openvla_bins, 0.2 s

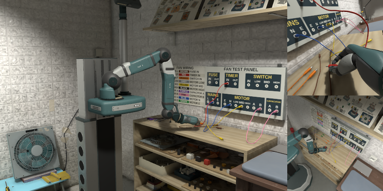R 347 188 1704, 48 40 78, 83 7 -55, 1, tips 16 35 124, 16 58 124, 7 45 64. Base. Camera 457, -1 -99 -14

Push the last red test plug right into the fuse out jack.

129 124 127 146 135 128 0 128 128 128 128 128 128 128 128 128 128 128 128
